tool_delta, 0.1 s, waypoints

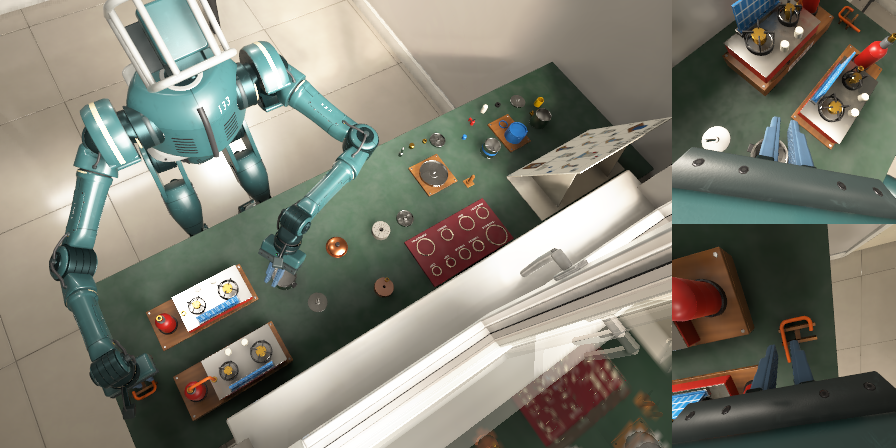R -370 1211 74, 3 100 -4, -85 0 -53, 19. L -63 1169 331, -28 82 -49, -86 1 51, 12. Base. Camera 1299, 9 92 39, 100 -9 0

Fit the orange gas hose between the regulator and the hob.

R507489506500494500500 L466465467515500479500 B500500500
